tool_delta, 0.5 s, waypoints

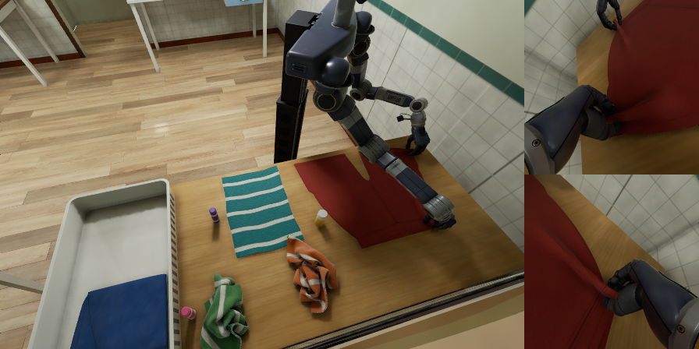R 699 916 429, 0 100 0, 97 0 26, 12, tips 15 31 125, 21 58 126, 4 57 126, -12 54 122, -27 57 110. L 761 916 823, 0 100 0, -26 0 97, 14, tips 15 -31 125, 21 -62 126, 4 -59 126, -12 -54 122, -28 -52 109. Base. Camera 1733, -1 80 59, 100 1 0

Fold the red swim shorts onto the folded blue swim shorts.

R500497503500499500488t500510499i499490498m500493499r500493499l500492500 L500498503499500499486t500490500i500504500m500511499r500508500l500503500 B500500500
